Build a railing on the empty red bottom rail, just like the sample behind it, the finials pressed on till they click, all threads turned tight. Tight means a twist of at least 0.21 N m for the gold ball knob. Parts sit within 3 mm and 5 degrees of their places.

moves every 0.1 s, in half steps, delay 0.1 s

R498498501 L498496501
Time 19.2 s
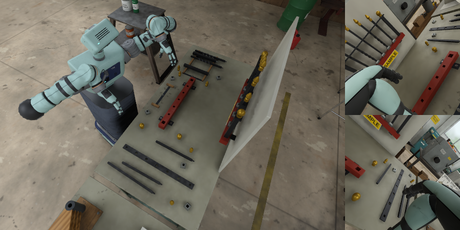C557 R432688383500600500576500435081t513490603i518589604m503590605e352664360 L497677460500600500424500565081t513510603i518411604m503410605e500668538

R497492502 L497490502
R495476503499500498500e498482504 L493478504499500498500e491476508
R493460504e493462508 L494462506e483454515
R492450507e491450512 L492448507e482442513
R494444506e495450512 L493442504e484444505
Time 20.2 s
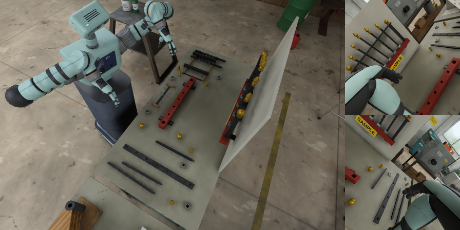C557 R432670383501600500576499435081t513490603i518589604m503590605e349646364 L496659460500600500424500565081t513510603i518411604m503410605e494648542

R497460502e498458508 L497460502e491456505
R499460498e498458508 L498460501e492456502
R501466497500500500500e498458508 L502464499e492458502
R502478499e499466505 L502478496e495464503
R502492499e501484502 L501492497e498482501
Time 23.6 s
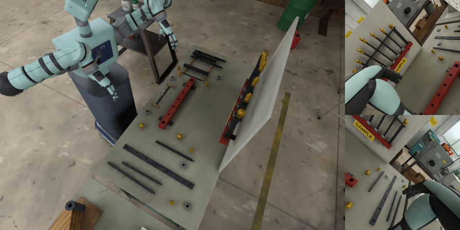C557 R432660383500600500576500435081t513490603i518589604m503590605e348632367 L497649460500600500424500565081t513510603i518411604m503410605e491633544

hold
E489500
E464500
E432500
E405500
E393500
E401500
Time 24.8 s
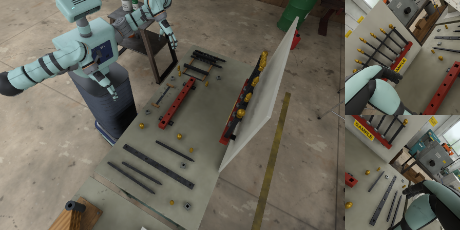C557 R432660383500600500576500435081t513490603i518589604m503590605e348632367 L497649460500600500424500565081t513510603i518411604m503410605e491633544

hold
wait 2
B503502503
B511509510
B521519520
B530528529
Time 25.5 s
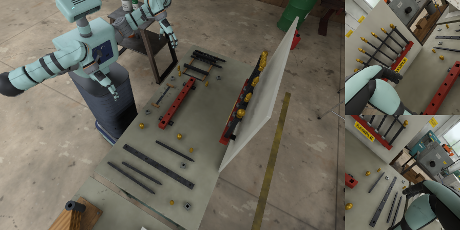C557 R436659383501600500577499437081t513490603i518589604m503590605e358632366 L499648462501600500423501564081t513510603i518411604m503410605e495634547

B538535536
B542538539
B541538540
B538536537
B532529530
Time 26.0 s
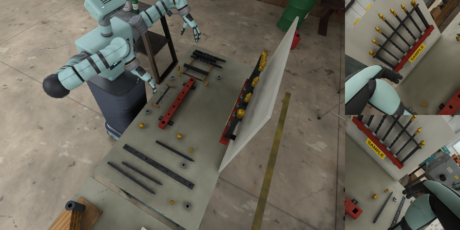C557 R483660395500600500586500448081t513490603i518589604m503590605e405632367 L534650482499600500415499552081t513510603i518411604m503410605e515633566

B523521522
B512511512
hold
hold
hold
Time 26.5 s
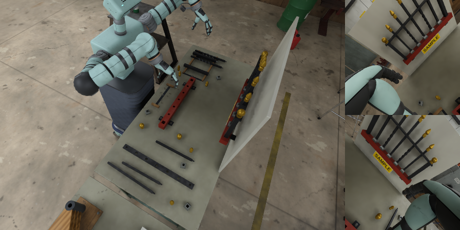C557 R498660403500600499588500453081t513490603i518589604m503590605e418632368 L545649492500600500412500547081t513510603i518411604m503410605e520633572

hold
hold
hold
hold
hold
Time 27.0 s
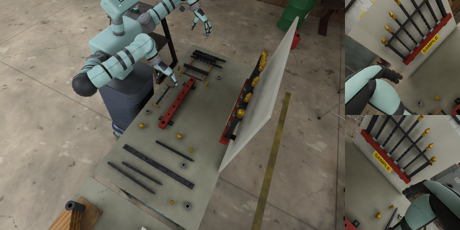C557 R498660402500600500588500453081t513490603i518589604m503590605e418632368 L544649491500600500412500547081t513510603i518411604m503410605e520633571

hold
hold
hold
Ri501500500
Rm501500500
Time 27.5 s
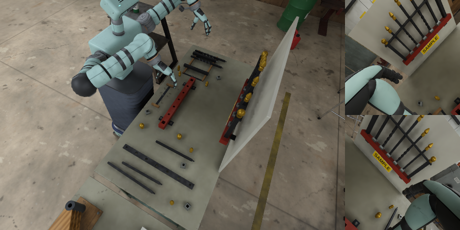C557 R497660402500600500588500453081t513490603i518589604m503590605e418632368 L543649491500600500412500547081t513510603i518411604m503410605e520633571

Ri502500500m502500500
hold
hold
hold
hold
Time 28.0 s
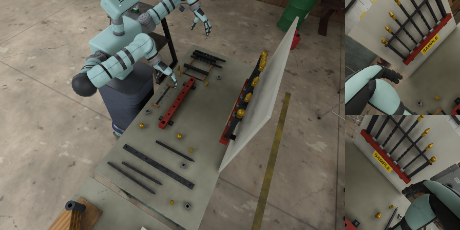C557 R497660402500600500588500453081t513490603i520589604m505590605e418632368 L543649491500600500412500547081t513510603i518411604m503410605e520633572

hold
R498498501
R500500504507502501500
R504506512517506502500
R510510518528508501500
R515512524539512501500e513516495
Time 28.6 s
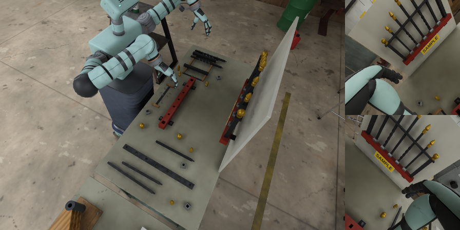C557 R498661404499600509587505451081t513490603i520589604m505590605e419633368 L543649491500600500412500547081t513510603i518411604m503410605e520633572

R521514530550518505500e518520495
R524512537563524507500e521528493
R531506540574528510500e525536491
R537498539585536515500e524542489
R544488535597544520500e524548489
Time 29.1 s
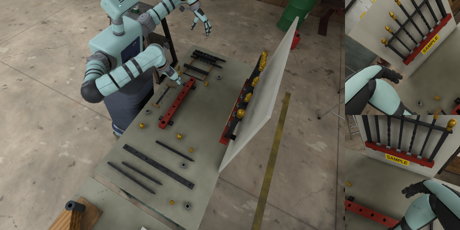C557 R507663416502572569570548447081t513490603i520589604m505590605e426642365 L544649491500600500412500547081t513510603i518411604m503410605e520633572

R552478524607550526500e524556489
R562468505618556534500e519564490
R574460476629562542500
R580460438639566550500
R584474395648566559500e508588493
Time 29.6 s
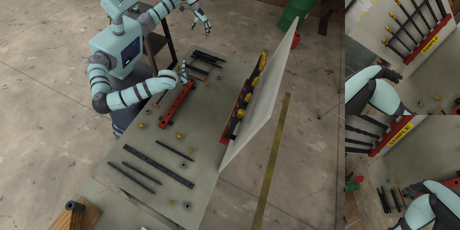C557 R525653416536487592530595501081t513490603i520589604m505590605e430655363 L544649491500600500412500547081t513510603i518411604m503410605e520633572

R583498351660566564500e503590496
R574534308669564568500e497598499
R553580274678560565500e491602505
R524632255686558559500
R509654277667562544500
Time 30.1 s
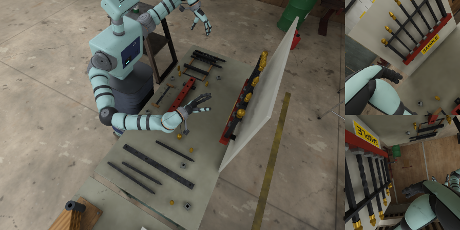C557 R546662363591461486520511597081t513490603i520589604m505590605e431679363 L544649491500600500412500547081t513510603i518411604m503410605e520633572

R523608362601564532500
R549540451538558527500
R555504497510550531500
R544502506510544535500e553484519
R520516487536544533500e551490523
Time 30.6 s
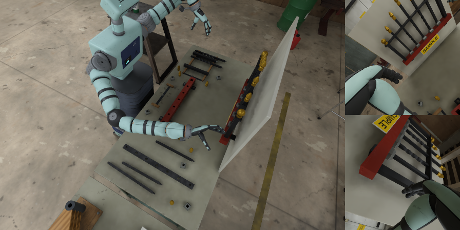C557 R556684336570513430570466563081t513489603i520589604m505590605e436690367 L544649491500600500412500547081t513510603i518411604m503410605e520633572

R497540470567544527500e545498524
R481556474581544524500
R476564493581540524500
R471564509577536524500
R455564509572530527500e520500516
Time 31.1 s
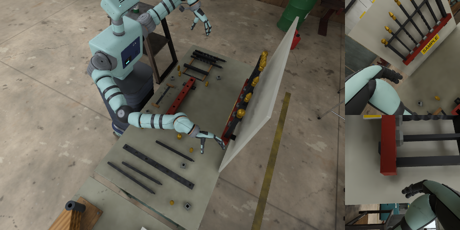C557 R553701331532573439593465507081t513489603i520589604m505590605e446689373 L543649491500600500412500547081t513510603i518411604m503410605e520633572

R430562488564524529500e502502504
R412556472554516525500
R413544470547510520500
R426528476540506515500
R440518485531502511500
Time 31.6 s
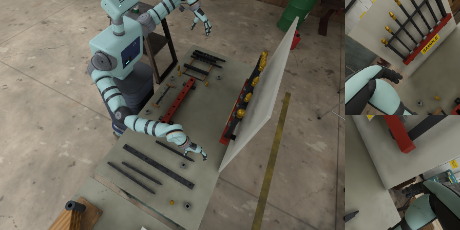C557 R533718328505599484597492479081t513489603i520589604m505590605e444690372 L543649491500600500412500547081t513510603i518411604m503410605e520633572

R455510492522500506500
R469504497516500505500
R481500499
R492498502
hold
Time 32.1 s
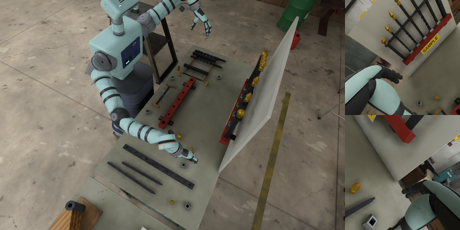C557 R524721327500600500597500478081t513489603i520589604m505590605e440690369 L544649491500600500412500547081t513510603i518411604m503410605e520633572

hold
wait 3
R497492504
R496492505
hold
hold
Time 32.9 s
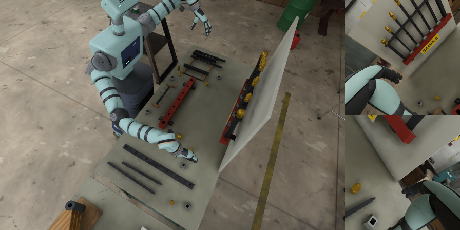C557 R524720327500600500597500478081t513489603i520589604m505590605e440690369 L544649491500600500412500547081t513510603i518411604m503410605e520633572

hold
R498506501t500504501i500493501m500496500
R498520501t500510501i500487501m500490500
R496542502t500512501i500486501m500488500
R496558502502502499500t500513500i500489500m500488500
R498566501t500511500i500496500m500488500
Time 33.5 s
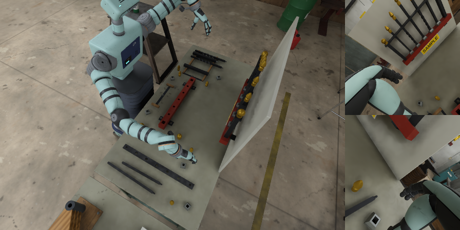C557 R524726327500600500597500478068t513498605i520577606m505581605e440693370 L544649491500600500412500547081t513510603i518411604m503410605e520633572

R498562501500500500500t500505500i500496500m500495500
R497546504t500504500i500497500m500495500
R496526502t500506500m500498500
R496510502t500501500m500498500
Rt500505500i500497500m500497500
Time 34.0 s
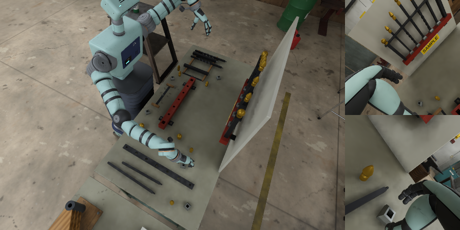C557 R523741327500600500597500477048t513509605i520569606m505570605e441698372 L544649491500600500412500547081t513510603i518411604m503410605e520633572

Rt500499500i500499500m500499500
R499496503
hold
R498498501
R497506504
R497516504
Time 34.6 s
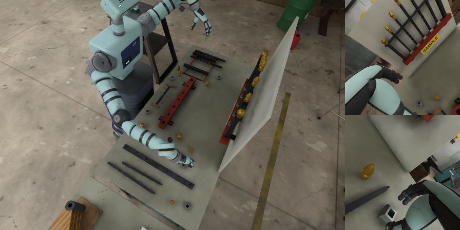C557 R524741327500600500597500477046t513510605i520568606m505568605e441698373 L544649491500600500412500547081t513510603i518411604m503410605e520633572

R497522504
R496524502
R496518502
R497508504
hold
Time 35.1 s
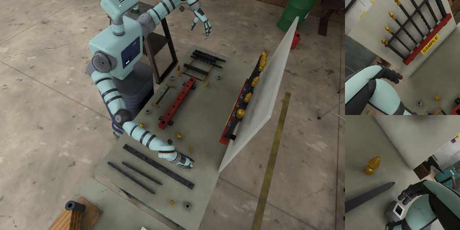C557 R524747327500600500597500477046t513510605i520568606m505568605e442700374 L544649491500600500412500547081t513510603i518411604m503410605e520633572

hold
R496496502
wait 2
R498498501
R498500501
R497502504
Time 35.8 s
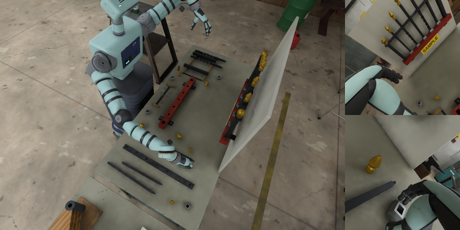C557 R524748327500600500597500477046t513510605i520568606m505568605e442700374 L544649491500600500412500547081t513510603i518411604m503410605e520633572

R497502504
R496502502
R496502502
R496506502i500501500m500501500
R496508502
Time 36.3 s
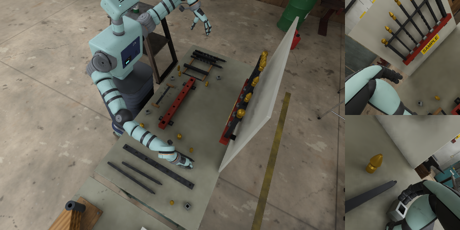C557 R524749327500600500597500477046t513510605i520568606m505568605e442700374 L543649491500600500412500547081t513510603i518411604m503410605e520633572

R498498501
hold
R498498501
hold
hold
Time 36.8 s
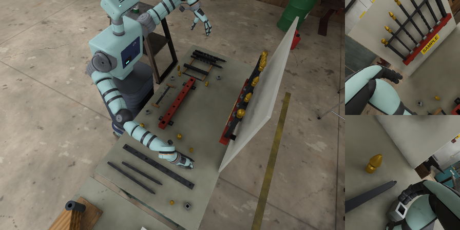C557 R524749327500600500597500477046t513510605i520568605m505569605e443700374 L544649491500600500412500547081t513510603i518411604m503410605e520633572

hold
R496496502t500504500i500496500m500496500
Rt500505500i500495500m500495500
Rt500505500m500495500
Rt500504500i500495500m500495500
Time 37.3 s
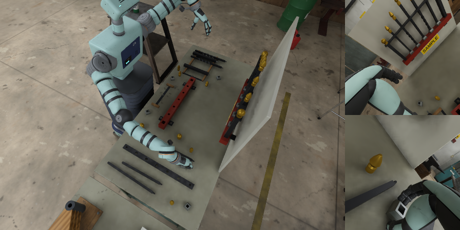C557 R524749327500600500597500477040t513513605i520565606m505565605e442700374 L544649491500600500412500547081t513510603i518411604m503410605e520633572

Rt500504500i500494500m500495500
Rt500504500i500494500m500495500
Rt500504500i500494500m500495500
Rt500505500i500494500m500495500
Rt500501500i500498500m501500500
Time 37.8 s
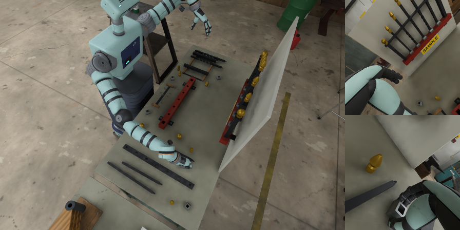C557 R524749327500600500597500477028t513518605i520558606m505558605e442700374 L544649491500600500412500547081t513510603i518411604m503410605e520633572

Rt500506499i500497499m500499499
Rt501511497i499495498m500496498
Rt501515496i499493498m499494498
R496494502
R496488502i499492498m500493498
